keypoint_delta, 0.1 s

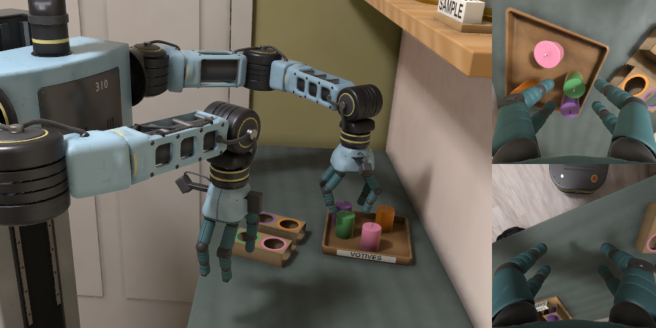R -13 477 750, 1 100 2, 40 -2 92, 74, tips 19 -45 131, 19 45 131, -19 44 131, -19 -44 131. L 229 512 1020, 0 100 0, -99 0 -10, 54, tips 19 35 131, 19 -35 131, -19 -35 131, -19 36 131. Base. Camera 593, 1 39 92, 100 -3 0

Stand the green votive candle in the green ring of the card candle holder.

R500500500498500496502500504t500500500i500501500m500500500r500500500 L500510500513500501487500498t500488500i500512500m500512500r500488500 B500500500
